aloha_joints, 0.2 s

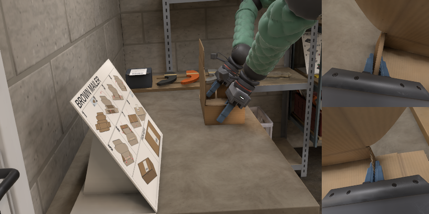R joints 72 55 -108 125 -163 66 -87, 676 -224 28, 67 0 -75, 0 -100 0, 2. L joints 88 31 -123 120 30 -69 110, 670 58 25, 58 -2 -81, -2 -100 0, 13. Torso joints 753. Base. Camera 837 1195 463, 3 -95 -32, -100 -1 -6
[1.535, 0.545, -2.155, 2.100, 0.532, -1.208, 1.926, 0.12, 1.264, 0.962, -1.880, 2.174, -2.844, 1.155, -1.517, 0.02, 0.753, 0.000, 0.000, 0.000]

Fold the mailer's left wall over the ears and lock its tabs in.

[1.507, 0.533, -2.161, 2.076, 0.506, -1.217, 1.947, 0.20, 1.262, 0.959, -1.883, 2.165, -2.834, 1.148, -1.521, 0.00, 0.750, 0.000, 0.000, 0.000]
